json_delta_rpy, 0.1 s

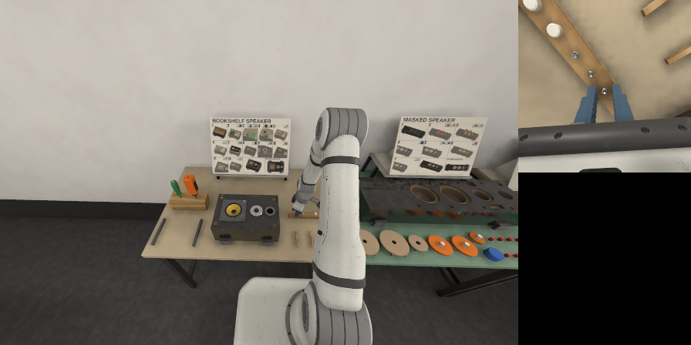R 513 -34 35, 1 0 -100, -87 50 -1, 20. Base. Head 2 44. Camera 6 153 816, 72 3 -70, 4 -100 0

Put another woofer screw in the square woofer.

{}
